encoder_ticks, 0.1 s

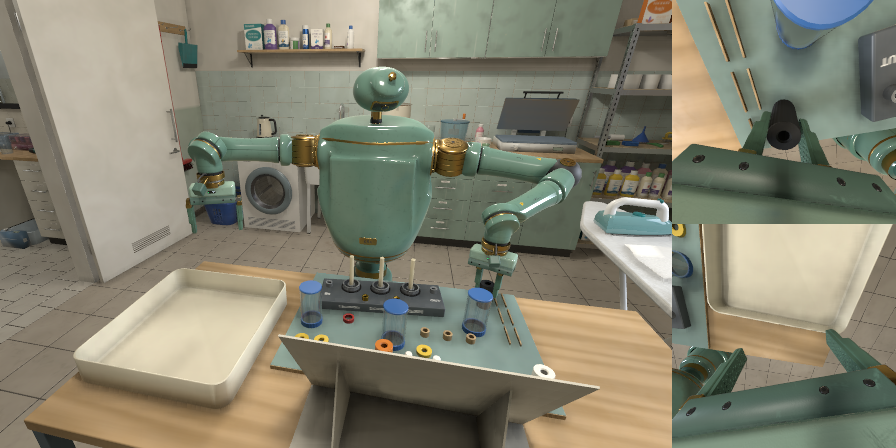R joints 103 73 -86 109 137 -123 55, 424 -385 1092, 1 0 -100, 41 -91 1, 110. L joints 78 83 -93 130 101 -91 52, 326 355 926, 1 0 -100, -42 -91 -1, 37. Torso joints 354. Base. Camera 1211 115 1479, -90 -19 -40, -21 98 0
3218,2877,1074,3291,3612,649,2675,110,2939,2989,991,3533,3195,1018,2640,37,354,0,0,2048

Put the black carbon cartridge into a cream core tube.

3218,2878,1074,3291,3612,649,2675,110,2948,2993,997,3540,3212,1004,2645,32,354,0,0,2048
